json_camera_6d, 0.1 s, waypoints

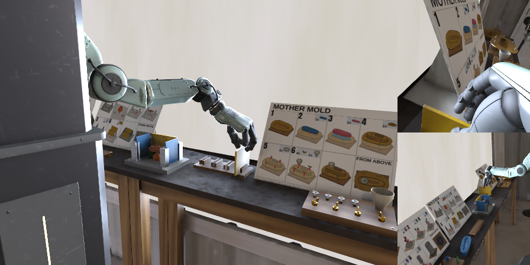R 166 47 1048, 19 85 49, 86 9 -50, 22, tips 19 36 148, 31 76 150, 8 76 150, -13 48 80. Base. Camera 402, 1 -97 -23
{"arm": {"position": [0.166, 0.047, 1.048], "rotation": [0.473, -0.516, 0.714, 0.860, 0.094, -0.501], "gripper": 0.022, "thumb": [0.019, 0.036, 0.148], "index": [0.031, 0.076, 0.150], "middle": [0.008, 0.076, 0.150], "ring": [-0.013, 0.048, 0.080]}, "base": [0.000, 0.000, 0.000]}

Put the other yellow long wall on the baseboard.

{"arm": {"position": [0.166, 0.056, 1.050], "rotation": [0.468, -0.522, 0.713, 0.861, 0.087, -0.502], "gripper": 0.022, "thumb": [0.019, 0.036, 0.148], "index": [0.031, 0.076, 0.150], "middle": [0.008, 0.076, 0.150], "ring": [-0.013, 0.049, 0.079]}, "base": [0.001, 0.000, 0.001]}
